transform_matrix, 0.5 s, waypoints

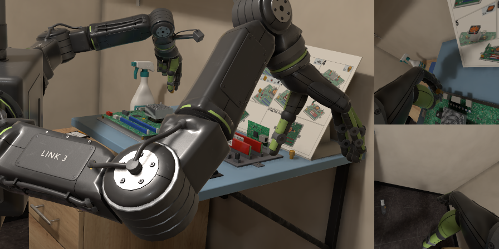R 538 -241 993, 0 0 -100, 100 0 0, 96, tips 15 -12 123, 21 106 124, 4 106 125, -13 107 122, -28 104 102. L 419 613 888, 0 -1 -100, -35 -94 1, 6, tips 15 -35 124, 24 -57 125, 6 -55 125, -10 -43 56, -22 -42 51. Base. Camera 232 -997 1253, 14 95 -28, 99 -13 7
right matrix: 0.000 1.000 -0.003 0.538 1.000 0.000 -0.001 -0.241 -0.001 -0.003 -1.000 0.993; gripper: 0.096; thumb: 0.015 -0.012 0.123; index: 0.021 0.106 0.124; middle: 0.004 0.106 0.125; ring: -0.013 0.107 0.122; little: -0.028 0.104 0.102
left matrix: 0.939 -0.345 -0.001 0.419 -0.345 -0.939 -0.005 0.613 0.001 0.005 -1.000 0.888; gripper: 0.006; thumb: 0.015 -0.035 0.124; index: 0.024 -0.057 0.125; middle: 0.006 -0.055 0.125; ring: -0.010 -0.043 0.056; little: -0.022 -0.042 0.051
base: 0.000 0.000 0.000

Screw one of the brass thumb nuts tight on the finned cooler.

right matrix: 0.000 1.000 -0.002 0.538 1.000 0.000 -0.001 -0.241 -0.001 -0.002 -1.000 0.994
left matrix: 1.000 -0.031 -0.003 0.348 -0.031 -0.999 -0.008 0.606 -0.003 0.009 -1.000 0.853; gripper: 0.000; thumb: 0.016 -0.044 0.121; index: 0.022 -0.051 0.123; middle: 0.006 -0.050 0.123; little: -0.021 -0.041 0.052
